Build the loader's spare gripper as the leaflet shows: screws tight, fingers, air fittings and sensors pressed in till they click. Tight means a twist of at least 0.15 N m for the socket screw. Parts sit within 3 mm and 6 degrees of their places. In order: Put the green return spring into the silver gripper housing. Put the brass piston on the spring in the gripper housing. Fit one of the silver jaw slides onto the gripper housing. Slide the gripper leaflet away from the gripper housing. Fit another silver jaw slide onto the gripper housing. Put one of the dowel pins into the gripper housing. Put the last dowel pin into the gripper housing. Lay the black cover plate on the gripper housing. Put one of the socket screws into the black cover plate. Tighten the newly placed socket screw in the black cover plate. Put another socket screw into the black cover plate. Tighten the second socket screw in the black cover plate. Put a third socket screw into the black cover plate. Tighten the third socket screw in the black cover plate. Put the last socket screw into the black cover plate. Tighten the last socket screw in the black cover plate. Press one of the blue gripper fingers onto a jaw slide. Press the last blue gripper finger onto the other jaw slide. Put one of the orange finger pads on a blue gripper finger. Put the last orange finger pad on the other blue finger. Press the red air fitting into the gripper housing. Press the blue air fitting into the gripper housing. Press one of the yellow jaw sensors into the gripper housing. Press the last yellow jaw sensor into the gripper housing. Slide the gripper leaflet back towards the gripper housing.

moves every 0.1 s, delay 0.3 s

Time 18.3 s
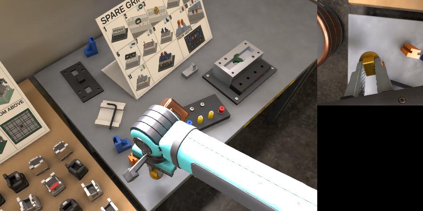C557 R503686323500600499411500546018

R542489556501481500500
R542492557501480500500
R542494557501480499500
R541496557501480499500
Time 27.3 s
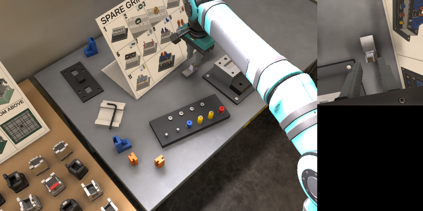C557 R533692421500600500434500575029

R501514499
R500508499
hold
hold
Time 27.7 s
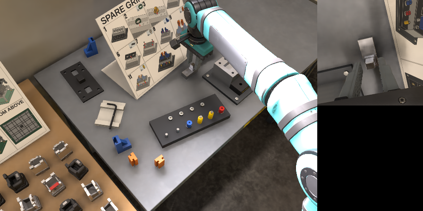C557 R533698421500600500435500576029

hold
R500498498500500501472
hold
hold
hold
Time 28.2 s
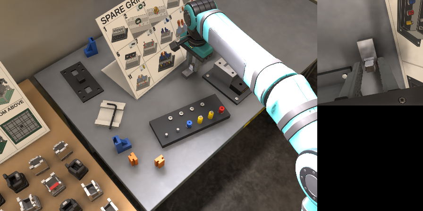C557 R533700421500600500435500576029

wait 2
R500497499
R500488499
R501475499
R505458500
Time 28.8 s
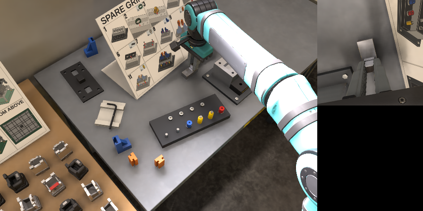C557 R533700421500600500435500576014

R512446501
R524445503
R536451506
R550463508
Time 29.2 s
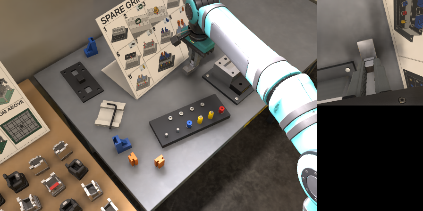C557 R534692421500600500435500576014

R559474510500499500500
R566485511
R568492512
R568497512500499499500
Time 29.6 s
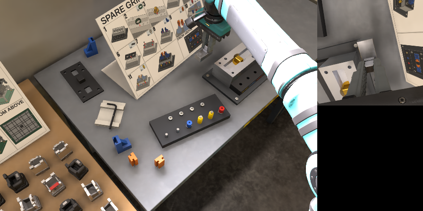C557 R548676424499600500435500576014

R566501512
R557504510
R546506507
R529509504
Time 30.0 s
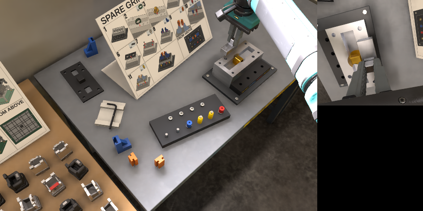C557 R568675428499600500434500575014

R516510501
hold
R501503499
hold
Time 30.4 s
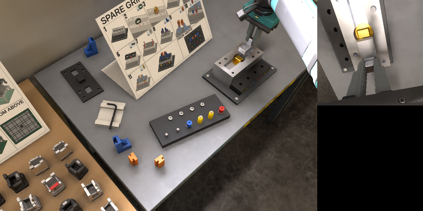C557 R582678431500600500434500575014

hold
R500499498
R501500498
R501502498
R501503498
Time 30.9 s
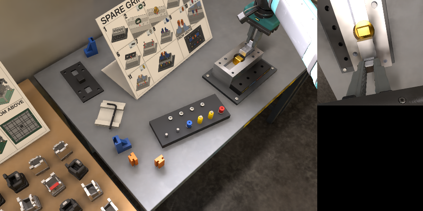C557 R583680431500600500434500575014

R500503499
R500503499
R500503499
R500504498
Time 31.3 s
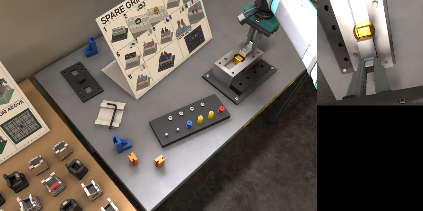C557 R583681431500600500434500575014

R500505498
R500504498
R500504498
R500504499
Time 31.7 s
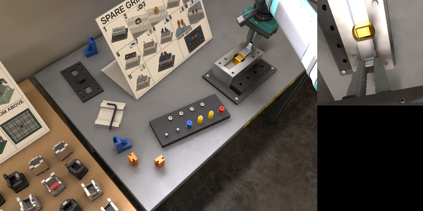C557 R583683431500600500434500575014

R501504499
R501504499
hold
R500500498
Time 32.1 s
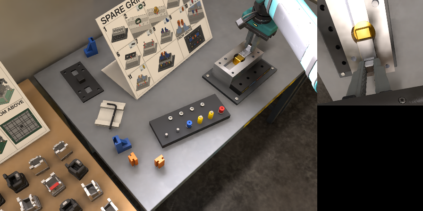C557 R583686431500600500434500575014

hold
hold
R500500498500500500512
hold
hold
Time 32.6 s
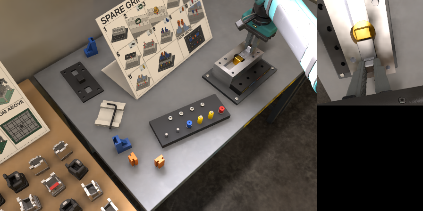C557 R583687431500600500434500575014

hold
R500492499
R500482499
R500471499
R500465499
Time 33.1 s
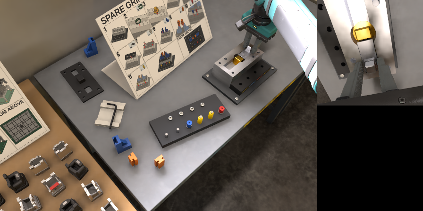C557 R583687431500600500434500575026

R503467501501497499500
R507473507502493498500
R513481516505485496500
R521487528508476494500
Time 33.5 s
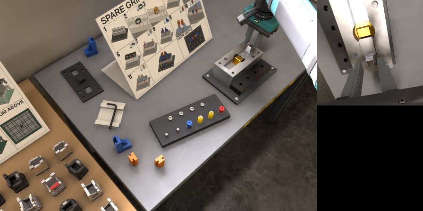C557 R583680431500600500434500575026

R527491537511469492500
R531493543513464492500
R532494546515462493500
R531495546516461494500
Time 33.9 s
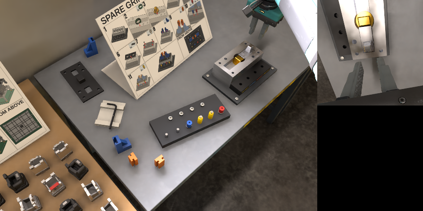C557 R586673435503600504424500565026

R531495546517461496500
R530496546518460498500
R529497546518460500500
R528497546518460502500
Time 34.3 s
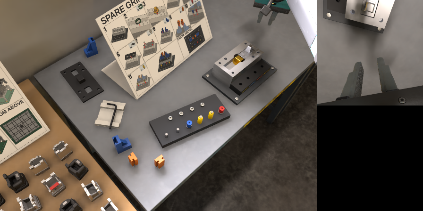C557 R596671450506598521404500529026

R527497545518461504500
R527497545517461506500
R526498544516461508500
R526498543515461510500
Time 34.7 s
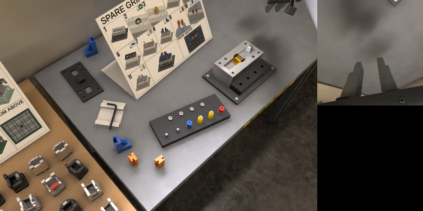C557 R606671467491591541402500478026

R524500540513462511500
R523501536512465511500
R519503529509471510500
R514505520506478508500
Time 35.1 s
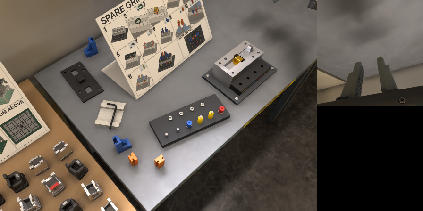C557 R615670482464581546421500438026

R508504512504486506500
hold
hold
hold
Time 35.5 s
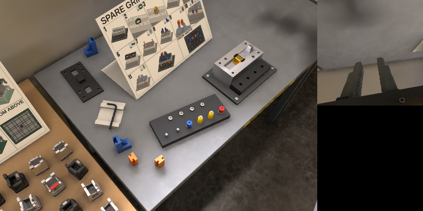C557 R621672492442572538445500416026

hold
R490497493500501500500
R478494487500502500500
R462489478500504500500
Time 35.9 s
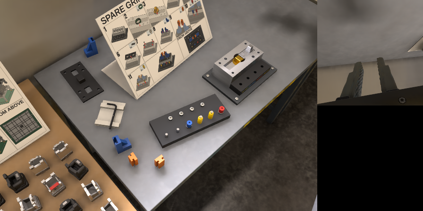C557 R621672493439571537448500414026

R452485472500505500500
R445484468500506500500
R441484466500507500500
R439484465500507500500
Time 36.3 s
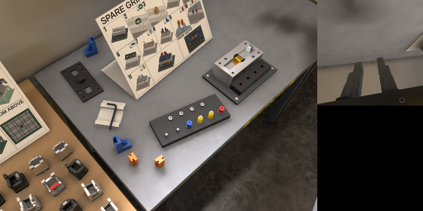C557 R614671489440571538446500416026

R438484465500507500500
R438483465501507500500
R438483465501507500500
R439483465501507501500
